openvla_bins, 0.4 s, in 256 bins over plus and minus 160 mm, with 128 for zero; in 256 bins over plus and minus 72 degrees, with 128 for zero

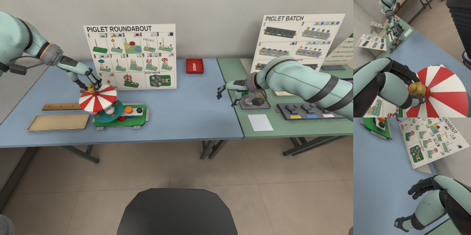R 205 -70 516, 0 55 84, -70 -59 39, 51, tips 13 8 105, 20 71 105, 5 71 106. L -308 -108 458, 1 59 81, -99 9 -5, 21, tips 12 -20 105, 20 -53 106, 5 -53 105. Base. Head 1 46. Camera 517, 0 -54 -84

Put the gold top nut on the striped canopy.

128 128 128 128 128 128 160 128 128 128 128 128 128 128 128 128 128 128 128 128 84 61 88 128 133 128 128 123 128 128 123 128 128 128 128 128 128
